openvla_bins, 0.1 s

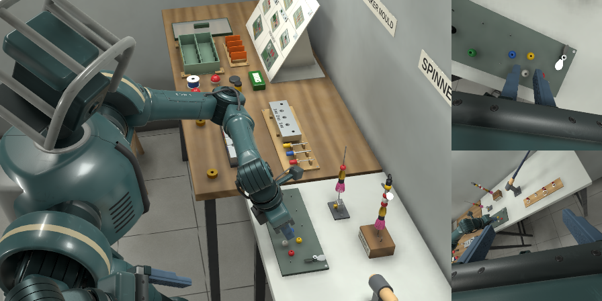R -58 235 755, 71 28 65, 7 89 -45, 110. L 140 183 1317, 38 63 68, 33 59 -73, 22. Base. Camera 1044, -3 -77 -64

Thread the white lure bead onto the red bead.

128 128 128 128 128 128 255 129 134 132 128 128 128 52 128 128 128
